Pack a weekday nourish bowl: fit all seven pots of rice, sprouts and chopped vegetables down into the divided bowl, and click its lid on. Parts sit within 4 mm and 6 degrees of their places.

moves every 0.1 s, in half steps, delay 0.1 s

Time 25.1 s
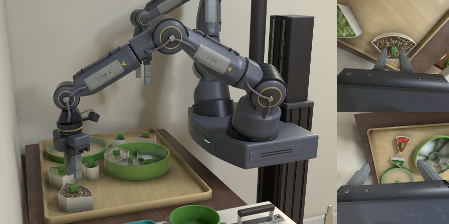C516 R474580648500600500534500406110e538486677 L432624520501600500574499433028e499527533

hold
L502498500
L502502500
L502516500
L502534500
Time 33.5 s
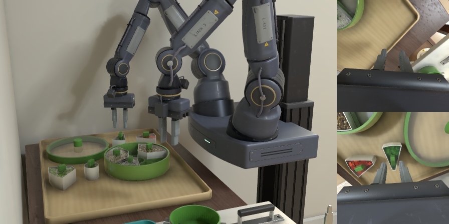C516 R452624635500600500401500511028e486499661 L500601529500600500581500442029e554485534

hold
R502516500
R502536502
R502540502
R502532500500500500480e477522493
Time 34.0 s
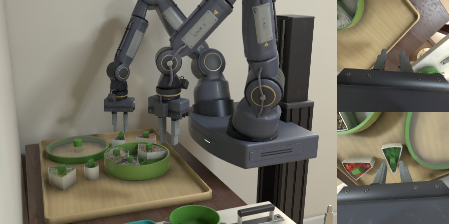C516 R452630635500600500401500511028e482502658 L500601529500600500581500442029e554485534

R502520500
hold
hold
hold
hold
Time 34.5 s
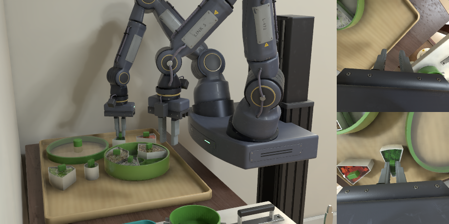C516 R452633635500600500401500511011e480504658 L500601529500600500581500442029e554486534

hold
R502500500500500500496
R502500500500500500504
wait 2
R504466496500496502500
R509434487500490502500
R528418465500468500500
R547422441500442498500
R557442424500426500500
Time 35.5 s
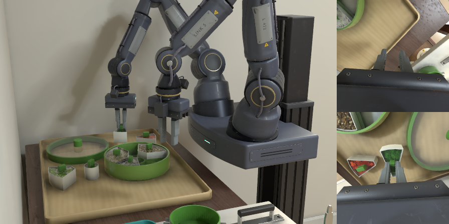C516 R456619630500600500400500493011e492496661 L500601530500600500581500442029e554486534

R563472418500420500500
R566490415500416498500e490502477
R566496415500416498500e479508470
R566500415500416500500
R566500413500414500500
